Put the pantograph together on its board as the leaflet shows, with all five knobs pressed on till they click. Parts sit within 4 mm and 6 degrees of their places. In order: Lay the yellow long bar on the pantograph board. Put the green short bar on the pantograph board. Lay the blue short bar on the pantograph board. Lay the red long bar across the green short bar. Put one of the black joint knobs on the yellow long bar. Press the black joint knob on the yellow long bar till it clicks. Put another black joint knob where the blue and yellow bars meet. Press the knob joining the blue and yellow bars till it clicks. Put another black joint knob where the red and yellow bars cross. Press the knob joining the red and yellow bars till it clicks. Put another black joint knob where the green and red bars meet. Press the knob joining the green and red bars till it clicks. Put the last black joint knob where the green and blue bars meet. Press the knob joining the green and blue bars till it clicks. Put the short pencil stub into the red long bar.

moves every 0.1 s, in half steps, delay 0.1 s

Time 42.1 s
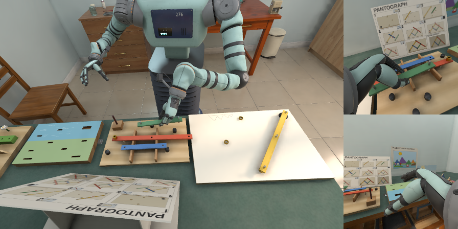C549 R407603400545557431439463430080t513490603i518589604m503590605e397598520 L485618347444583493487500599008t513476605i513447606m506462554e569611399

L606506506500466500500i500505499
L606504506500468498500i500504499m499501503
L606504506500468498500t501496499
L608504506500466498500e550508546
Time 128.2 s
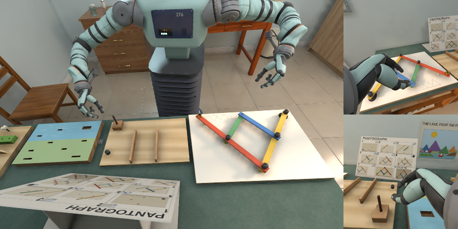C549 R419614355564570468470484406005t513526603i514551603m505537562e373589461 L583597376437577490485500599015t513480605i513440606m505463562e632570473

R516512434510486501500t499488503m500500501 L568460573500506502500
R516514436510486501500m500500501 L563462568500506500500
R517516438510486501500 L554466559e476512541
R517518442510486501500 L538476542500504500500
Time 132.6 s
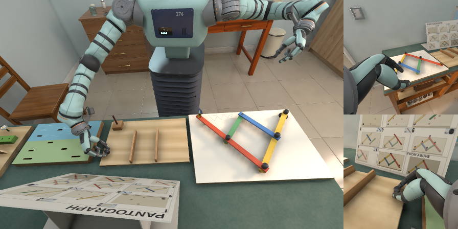C549 R426634326568573496494500400005t513526604i513552605m505537557e394594424 L603586396436577493490500600015t513480605i513440606m505463562e623573493

R500450502t500505499i501494499m500500499
R498470502t500506498i501493498m500500498
Rt500504499i500496499m500500499
R500496502
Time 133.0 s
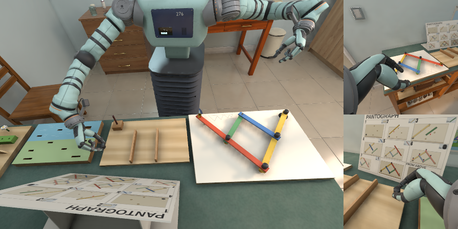C549 R426624326568573496494500400005t513526604i513552605m505537556e390590424 L603586396436577493490500600015t513480605i513440606m505463562e623573493

hold
R506496503m500500501
R535490511500498500500
R566484520500496500500
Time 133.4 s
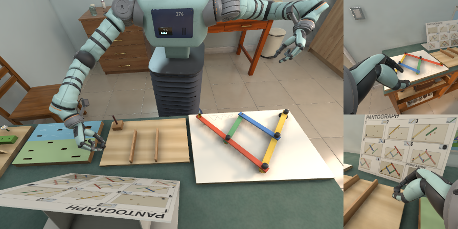C549 R427624326568573496495500400005t513526604i513552605m505537556e390590424 L603586396436577493490500600015t513480605i513440606m505463562e623573493

R585480525500496500500
R597478527500496500500t501505499i501494498
R599480529500494498500t501506499i501493498m500500499
R599482529500494498500t501507498m500500498
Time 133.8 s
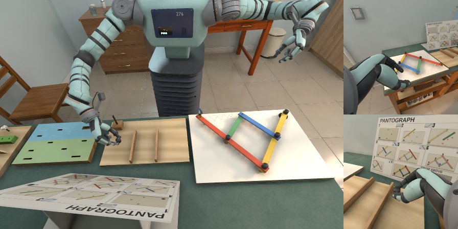C549 R444621331568574498497500400005t513526604i513552605m505537557e390590424 L603586396436577493490500600015t513480605i513440606m505463562e623573493

R599484527500494500500t501509498i501492498
R599486529500494500500m500500498
R599492529500494500500i502491497m500501498
R599496529500494498500
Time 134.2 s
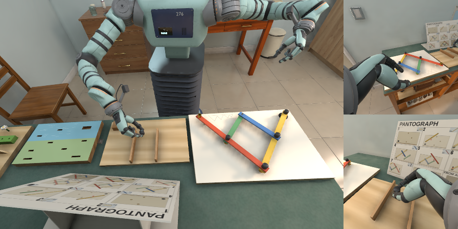C549 R467618336568574501501500400005t513527604i513552605m505537555e395591420 L603586396436577493490500600015t513480605i513440606m505463562e623573493

R599498529500494498500t500507498i501492497
R599496529500494500500i500494498m500500499
R599498529500496500500t501504499i500497499m500500501
R599498529500496500500m500499502
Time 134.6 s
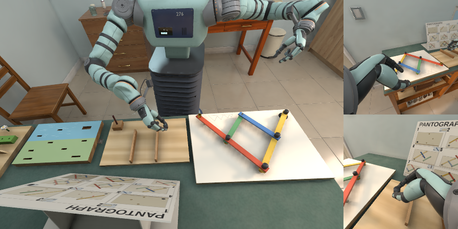C549 R489618342568573504506500400005t513527604i513552605m505538553e405595415 L603586396436577493490500600015t513480605i513440606m505463562e623573493

R599498529498494500500m500499503
R599498529498494500500t500503499
R599498529500496500500
R599498529500496500500
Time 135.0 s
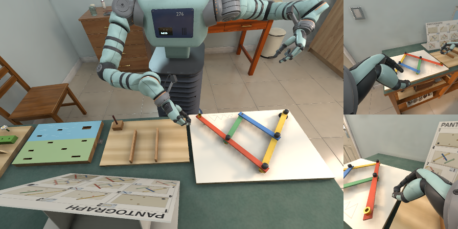C549 R512618348568573506509500400005t514526604i513553605m506537556e420600411 L603586396436577493490500600015t513480605i513440606m505463562e623573493

R599498529500494498500t501505499i501494499
R597498529t501506499
R597496529498496500500t501507498i501493498m500501499
R599496531498494500500t501508498i501492497m500501498
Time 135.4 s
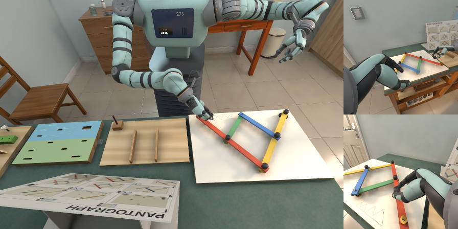C549 R534619354568573509513501401005t514526604i513552605m506537556e437601408 L603586396436577493490500600015t513480605i513440606m505463562e623573493

R599498531i501491497e577478487
R595500528500496500500t500509497i501491497m500500498e568456476
R585506525500496500500e566448479
R572512521498496500500m500500499e560452489
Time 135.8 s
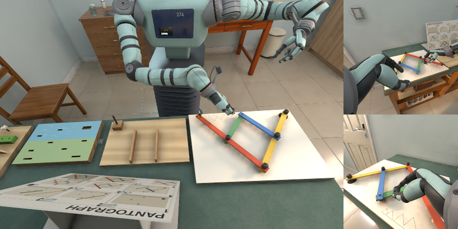C549 R557619360567573512517501401005t514527604i513552605m506538554e454596405 L603586396436577493490500600015t513480605i513440606m505463562e623573493

R546522515e543468496
R521528507e526482500
R506518503e512490500
Rt501507498i501493498
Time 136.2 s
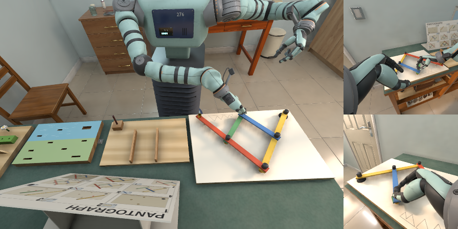C549 R569624363567573513519500402005t513527604i513552605m506538553e464589404 L604586396436577493490500600015t513480605i513440606m505463562e623573493

Rt501504499i501495499
Rt501503499i500496499m500500502
hold
R498498502m500499503
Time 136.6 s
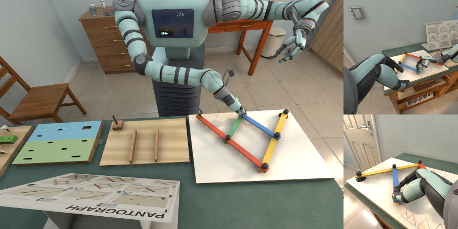C549 R569625363567573513519500402005t513527604i513552605m506538553e464588404 L603586396436577493490500600015t513480605i513440606m505463562e623573493

Re501490494
R498500502
R498502502e503488496
R497508504e505488497
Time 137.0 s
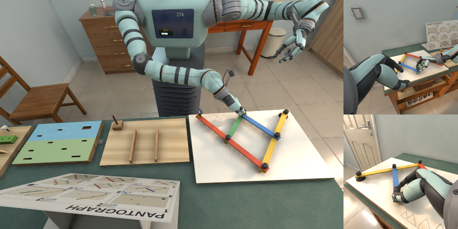C549 R569626363567573512519500402005t514526604i513552605m506537556e464587403 L603586396436577493490500600015t513480605i513440606m505463562e623573493

R496510501e504494499
R498506502e504498501
hold
hold
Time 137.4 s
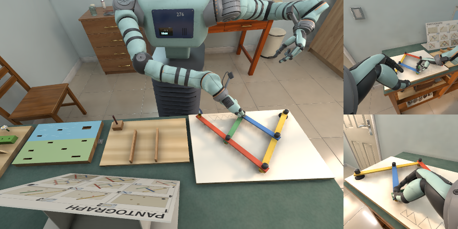C549 R568628363567573513519500402005t514526604i513552605m506536556e464586403 L603586396436577493490500600015t513480605i513440606m505463562e623573493

Rt500503499i500497499
Rt500501500i500499500
Rt500499500i500501500
Ri500501500
Rt500498500i500502500
Rt500497500i500503500
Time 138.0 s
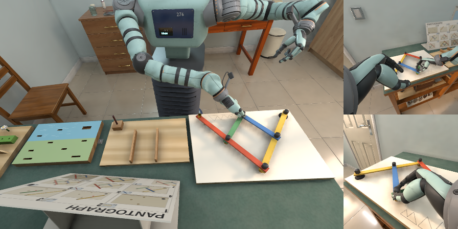C549 R569628363567573513519500402007t513525604i513553605m506537556e464586403 L603586396436577493490500600015t513480605i513440606m505463562e623573493

Rt500496500i500504500
Ri500504500m500500502
Rt500497500i500503500m500501503
Rm500501503
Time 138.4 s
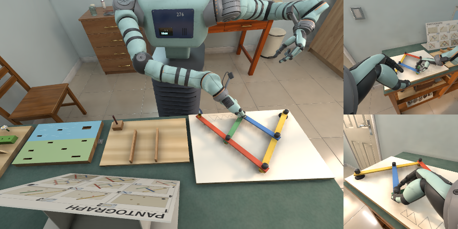C549 R569628363567573513519500402013t513521604i513558605m506536557e464586403 L603586396436577493490500600015t513480605i513440606m505463562e623573493

R497494504m500501503
R497476506e498482490
R497462510e493464481
R493470521m500500501e489468482
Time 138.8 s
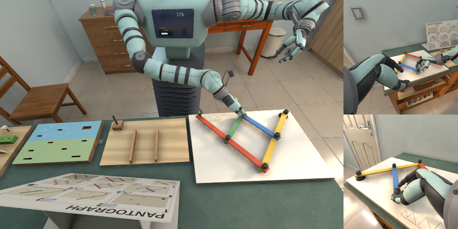C549 R568625363567573512518500402015t513520604i513559605m506538560e464584402 L603586396436577493490500600015t513480605i513440606m505463562e623573493

R491486531e488480488
R494500525e495488493
R497508510m500499501e504492499
R498514502e508494501
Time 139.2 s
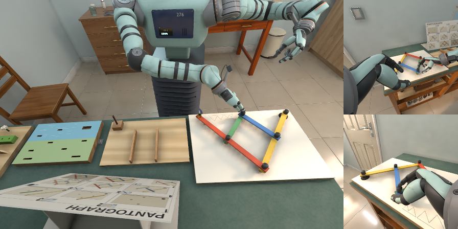C549 R567624368567573512518500402015t513520604i513559605m506537561e461580399 L603586396436577493490500600015t513480605i513440606m505463562e623573493

R498516502e508498501
R497524504i499501500e507506505
R500528502e509512507
R502528502
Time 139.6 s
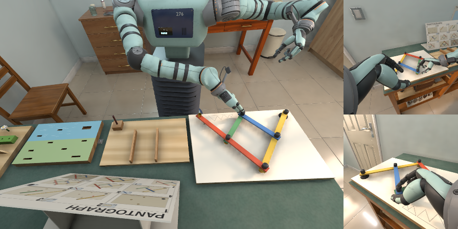C549 R567625368568573511519498402014t513520604i516557605m506537562e462579399 L603585397436577493490501600015t513480605i513440606m505463562e623573493

Ri496503501
Ri495503501
R502526500i494504501
hold
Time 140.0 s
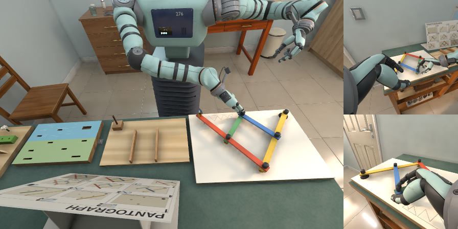C549 R567625368568572511518497402014t513520604i516557604m506537562e462580399 L603586397436577493490501600015t513480605i513440606m505463562e623573493

Ri493504502
Ri493504502
R502524500
R502504500i493505501
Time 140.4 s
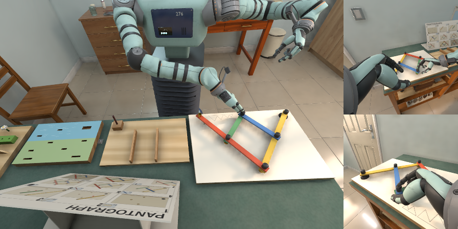C549 R567625368568572511519497402014t513520604i515558606m506537562e462580399 L603586397436577493490501600015t513480605i513440606m505463562e623573493

R502480500e508456487
R502462498i494504500e507442483
R500452502i498500499e502454488
R495468505i501497499
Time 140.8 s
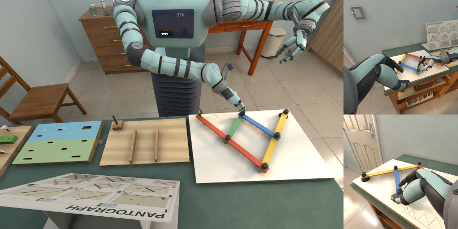C549 R568620367567573512518500402017t513520604i511563607m506537562e462573397 L604586396436576494490500600015t513480605i513440606m505463562e623573493

R495486505
Rt499500500i501498499
hold
hold
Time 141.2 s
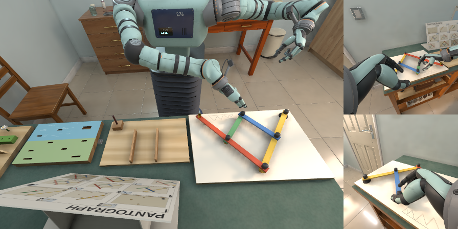C549 R567617368567573513519500402015t513520604i512559605m506537562e462570396 L603586397436577493490501600015t513480605i513440606m505463562e623573493

hold
Rt500499501i500501501m499500501
Rt500494502i501508502m499500509
Rt500483502i501518502m498508526
Rt500475499i504522499m498531539
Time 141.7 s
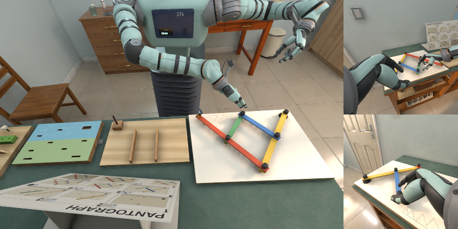C549 R567617368567573513519500402018t512518605i513561606m505536564e462570396 L603586396436577493490500600015t513480605i513440606m505463562e623573493

Rt501476497i506521497m500550533
Ri506513497m501540519
Rm502525503
Rt500497499m501512499
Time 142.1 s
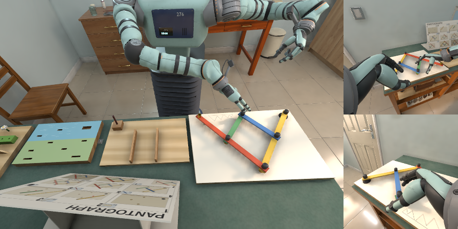C549 R567618368567573513519500402076t513492604i518584606m504578606e462570396 L603586396436577493490500600015t513480605i513440606m505463562e623573493

Rm501507499
hold
R486496502500502502500t500509501i500496501m500494500
R446492498501510508500t500514501i500490501m500487500
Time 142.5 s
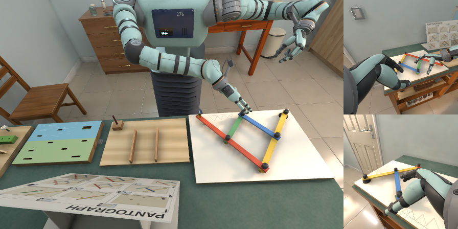C549 R567618368567573513519500402080t513490603i520589604m505589605e462570396 L603586396436577493490500600015t513480605i513440606m505463562e623573493

R408488496500516514500t500516501i500488500m500487500e434478480
R391486496501518518500t500514500i500489500m500487500e426468481
R389486496501518518500t500514500i500489500m500488500e429466485
R391488496501518520500t500514500i500487500m500488500e432466492
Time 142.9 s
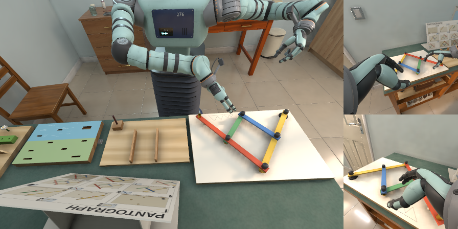C549 R550616366561579506508501400057t513505604i520576605m505575605e449566393 L603586396436577493490500600015t513480605i513440606m505463562e623573493

R393488496501518520500t500513500i500488500m500488500e436464497
R392488494501518520500t500506500i500488500m500489500e437462499
R390488494501520520500i500495500m500495500e439462503
R390488494501520520500t500502500i500495500m500496500e438460507
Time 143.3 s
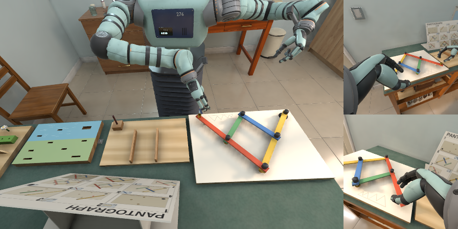C549 R526614365550587498494502400029t513520604i520562605m505561605e433559392 L603586396436576493490500600015t513480605i513440606m505463562e623573493

R392488494501518520500t500499500i500499500m501500500e442460510
R392488494501518520500t500504499i500497499m500498499e443462514
R392488494501520520500t500502500i500498500m500499500e443462518
R391488496501520520500t500503500i500498500e446462520
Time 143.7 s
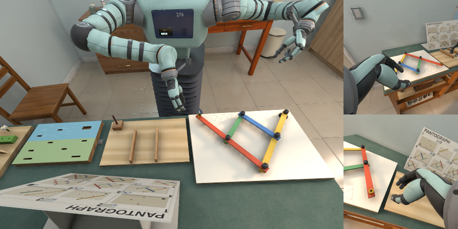C549 R502612363536593492479500402024t513521604i520558605m506558605e419551394 L603586396436577493490500600015t513480605i513440606m505463562e623573493

R392488494501520520500t500505499i500497500m500497500e448466523
R390488494501520520500t500499500i501500500m500501500e448468527
R390486494501520520500t500499500m500500501e451470529
R392488494501520520500i500501500e451472531
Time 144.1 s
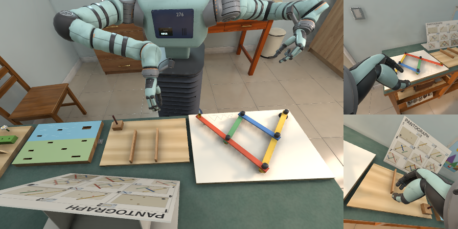C549 R478610361521597488465496406018t513525604i520555605m505555605e407544400 L603586396436577493490500600015t513480605i513440606m505463562e623573493

R392488494501518518500e455478534
R390488492501520520500e457480534
R394490492499520520500m500500499e465482531
R402494494499518518500
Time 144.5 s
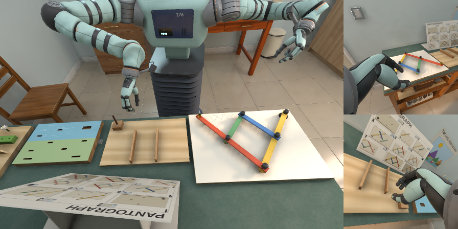C549 R453608360506599487453491412021t513523604i520556605m505556606e396539408 L603586396436577493490500600015t513480605i513440606m505463562e623573493

R412500495502516516500
R430508498500512512500
R452520499499508508500
R476528500
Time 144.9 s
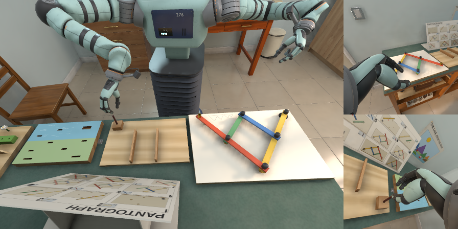C549 R434608358493599487445486418021t513523604i520556605m505556605e389537414 L603586396436577493490500600015t513480605i513440606m505463562e623573493

R494528501500502502500
R500516502
hold
hold
